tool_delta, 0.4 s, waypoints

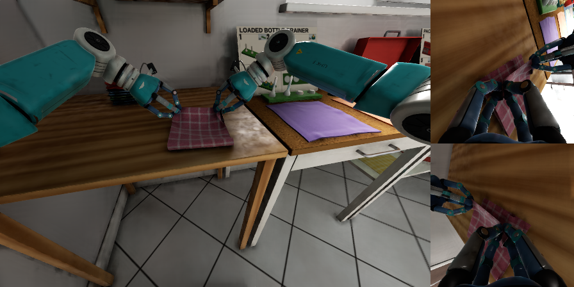R 10 184 425, -72 70 3, 66 69 -28, 1, tips 0 -7 125, 8 0 127, 0 7 127, -8 0 126. L -119 184 409, 68 70 21, 56 -69 46, 5, tips 0 10 122, 7 0 121, 0 -9 121, -7 0 121. Base. Head -11 37. Camera 996, 0 61 80, 100 0 0

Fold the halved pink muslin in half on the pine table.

R506505504501499509499t500517490i472500482m500473482r526500481 L506495504498499490495t500490494i486500491m500516491r514500491
